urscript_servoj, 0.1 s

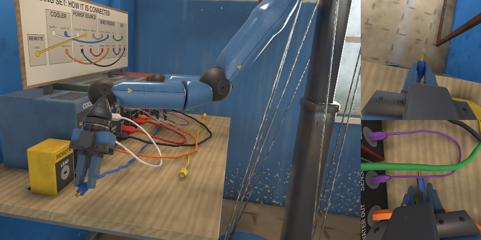R joints -14 21 70 -29 -98 100, 552 -208 55, 1 -50 -87, -100 -3 1, 29. L joints 32 31 62 -26 -78 62, 535 609 98, -1 50 -87, 100 2 0, 19. Torso joints 789. Base. Camera 220 1180 427, 16 -95 -26, -98 -18 5
servoj([-0.2488, 0.3715, 1.2216, -0.5142, -1.7023, 1.7436]) # right
rq_move(176) # right
servoj([0.5527, 0.5386, 1.0887, -0.4566, -1.3651, 1.0735]) # left
rq_move(203) # left
set_torso([0.789])
set_base([0.000, 0.000, 0.0000])

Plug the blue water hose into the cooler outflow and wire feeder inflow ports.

servoj([-0.2319, 0.3796, 1.1395, -0.5114, -1.6326, 1.7707]) # right
servoj([0.5530, 0.5382, 1.0901, -0.4563, -1.3660, 1.0729]) # left
rq_move(254) # left
set_base([0.000, 0.000, -0.0004])
